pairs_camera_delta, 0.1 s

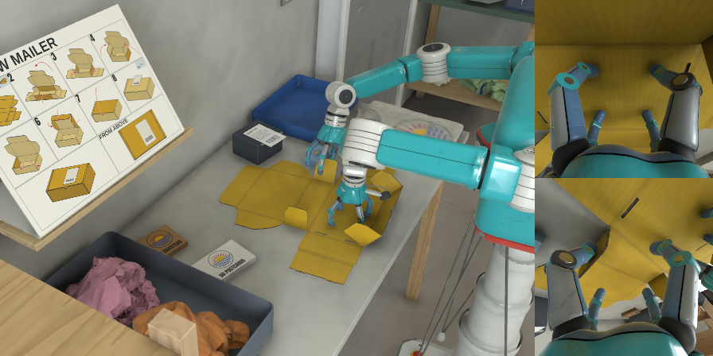R 169 -31 1728, -16 95 26, -38 19 -91, 91, tips 0 -53 123, 52 0 123, 0 51 123, -52 0 123. L 224 110 1636, -1 81 59, 36 56 -75, 90, tips 0 52 123, 51 0 123, 0 -52 123, -51 0 123. Base. Camera 1868, 1 -81 -59

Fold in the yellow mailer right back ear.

R: position x=-15 y=+16 z=-25 rotation rx=-0.1 ry=+0.0 rz=+0.0 grip=-1 thumb thumb_x=+0 thumb_y=+2 thumb_z=+0 index index_x=+0 index_y=+0 index_z=+0 middle middle_x=+0 middle_y=+0 middle_z=+0 | L: position x=+3 y=+12 z=+7 rotation rx=-0.9 ry=+0.2 rz=-0.3 grip=+2 thumb thumb_x=+0 thumb_y=-1 thumb_z=+0 index index_x=+8 index_y=+0 index_z=+0 middle middle_x=+0 middle_y=-2 middle_z=+0 ring ring_x=+2 ring_y=+0 ring_z=+1 | base forward=+0 left=+0 turn_left=+0.0
